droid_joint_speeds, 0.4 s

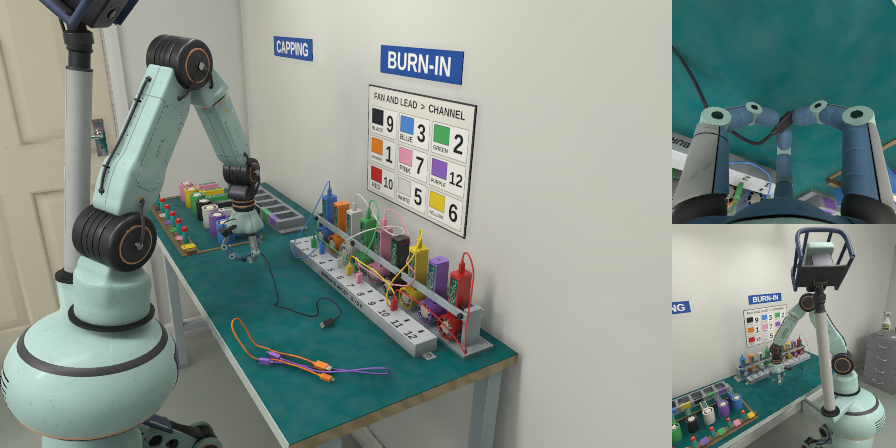R joints -32 17 125 -11 30 -53, 302 202 57, -1 -1 -100, -7 100 -1, 15, tips 0 -15 132, 16 9 132, -12 7 132. Torso joints 208. Base. Camera -134 -1077 683, 45 81 -37, 87 -49 -1

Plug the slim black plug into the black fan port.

[0.04, -0.49, -0.11, -0.09, 0.63, 0.43, 1.00, 0.000, 0.004, -0.002, -0.006, -0.003, -0.003, 0.003, -0.004, -0.002, 0.000, 0.000, 0.000, 0.000]
